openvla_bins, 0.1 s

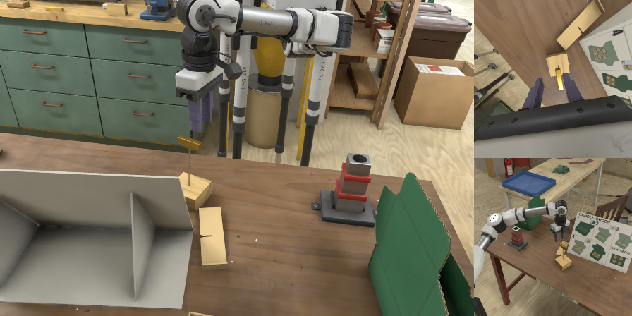R -75 -79 807, -2 83 56, -42 50 -76, 39. Base. Camera 609, 5 -83 -56

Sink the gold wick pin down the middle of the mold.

123 129 130 128 128 129 90 128 128 128
